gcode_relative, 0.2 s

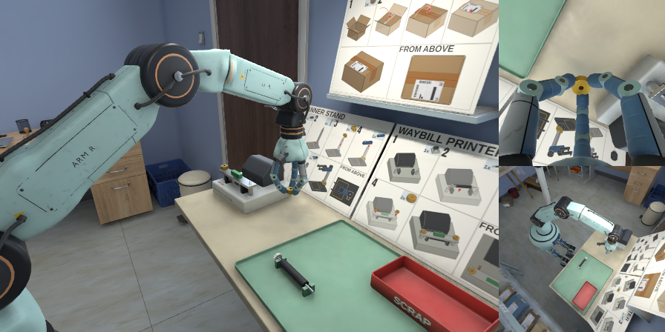R 606 -4 112, -2 0 -100, 10 100 0, 19, tips 0 -18 146, 15 8 146, -15 10 146. Base. Camera 32 -499 488, 60 70 -37, 75 -67 -5

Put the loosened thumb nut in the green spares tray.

G91 G1 X6.2 Y-31.0 Z-10.1 A-0.8 B-0.4 C-21.7 S4.3
